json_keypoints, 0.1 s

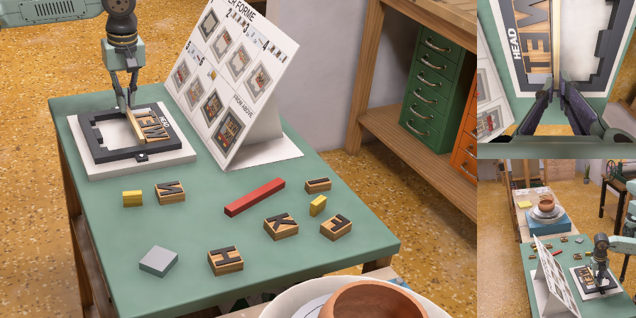R 613 242 69, 1 5 -100, -100 9 0, 9. Base. Camera 253 -916 713, 41 73 -55, 88 -47 4
{"arm": {"points": [611.8, 236.4, 189.0, 626.9, 240.6, 69.2, 598.1, 243.3, 69.1]}, "base": [0.0, 0.0, 0.000]}

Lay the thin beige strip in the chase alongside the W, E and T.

{"arm": {"points": [611.6, 235.0, 186.3, 622.4, 239.2, 66.4, 602.4, 241.0, 66.4]}, "base": [-0.2, 0.0, 0.000]}
